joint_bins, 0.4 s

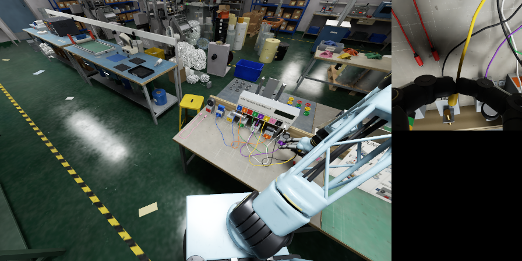R joints 58 30 2 120 17 17 -114, 430 -490 152, 21 -12 -97, 73 68 7, 0, tips 0 -14 158, 30 96 176, 0 8 161, -30 95 176. Torso joints 544. Base. Camera 17 199 902, 65 -3 -76, -5 -100 0

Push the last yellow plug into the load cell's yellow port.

94 123 126 138 127 119 154 0 128 128 128 128 132 126 128 128 128 128 132 126 128 128 128 128
